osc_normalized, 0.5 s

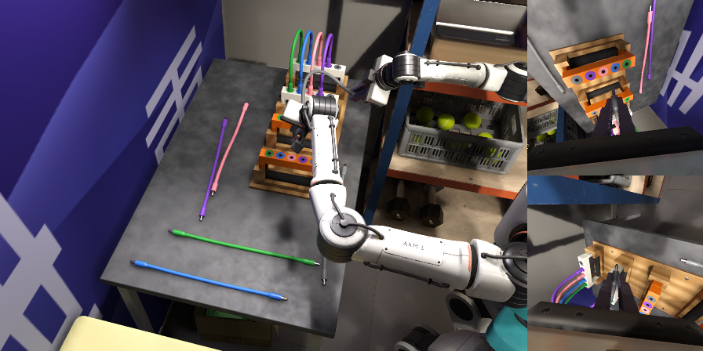R 689 -64 184, 60 -13 -79, -46 75 -47, 13. L 683 174 196, 54 -27 -80, 76 58 31, 12. Base. Camera 22 839 1120, 49 -41 -77, -64 -77 0

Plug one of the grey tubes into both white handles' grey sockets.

[0.050, -0.046, -0.004, 0.055, -0.063, -0.049, 1.00, 0.031, -0.087, -0.005, -0.056, -0.035, 0.021, 1.00, 0.000, 0.000, 0.000]
